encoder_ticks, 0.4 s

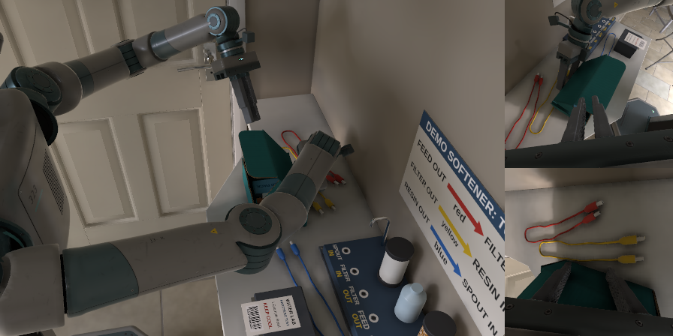R joints 76 -10 -88 45 -85 61 49, 695 249 54, 0 47 -88, 0 -88 -47, 72. L joints 46 61 -24 109 99 -89 -11, 570 331 239, 19 -57 -80, -78 -58 22, 14. Torso joints 758. Base. Camera 396 -635 978, 13 72 -68, 98 -18 0
2918,1933,1052,2557,1082,2745,2611,72,2569,2744,1770,3286,3177,1037,1920,14,758,0,0,2048

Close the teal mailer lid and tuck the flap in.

2918,1933,1052,2558,1081,2744,2612,72,2775,2633,1572,3364,2998,854,1814,14,759,0,0,2048
